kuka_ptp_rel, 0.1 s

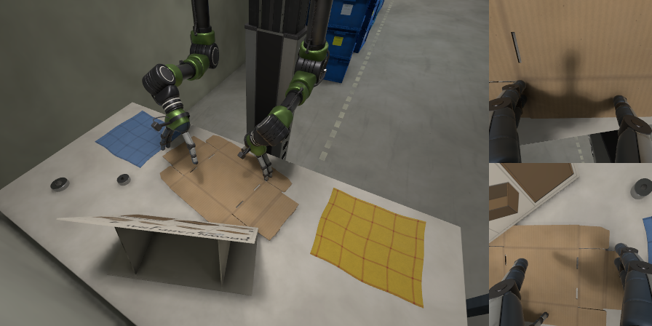R joints -18 -1 108 37 -76 104, 504 -19 139, 31 8 -95, -2 -100 -9, 126, tips 0 -75 145, 12 73 147, -12 74 146. L joints 5 -18 107 38 -100 74, 323 175 16, 1 0 -100, -24 -97 0, 126, tips 0 75 146, 12 -74 147, -12 -74 147. Torso joints 712. Base. Camera 818 469 693, -54 -37 -76, -55 83 -2

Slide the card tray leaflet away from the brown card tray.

L: GRIP(116.7)
